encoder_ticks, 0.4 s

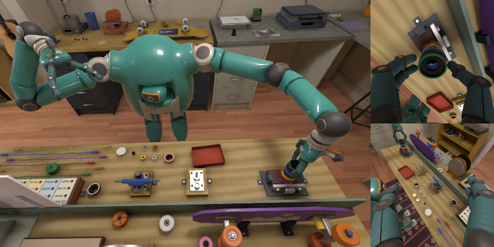R joints 44 74 56 143 -59 97 -65, 277 -239 1214, 61 59 -53, 74 -67 10, 126, tips 0 -75 146, 12 74 147, -12 74 147. L joints 76 76 -46 66 -94 97 -34, 543 497 942, -1 0 -100, 76 -65 -1, 58, tips 0 38 145, 12 -37 146, -12 -36 146. Torso joints 445. Base. Camera 808 72 1543, -67 5 -74, 12 99 -4
2546,2886,2682,3671,1374,3152,1312,126,0,-75,146,12,74,147,-12,74,147,2908,2916,1521,2798,973,3153,1661,58,0,38,145,12,-37,146,-12,-36,146,445,0,0,2048

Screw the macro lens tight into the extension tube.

2546,2886,2682,3671,1373,3152,1312,126,0,-75,146,12,74,147,-12,74,147,2902,2914,1532,2798,967,3157,2208,58,0,37,145,12,-37,146,-12,-36,146,445,0,0,2048
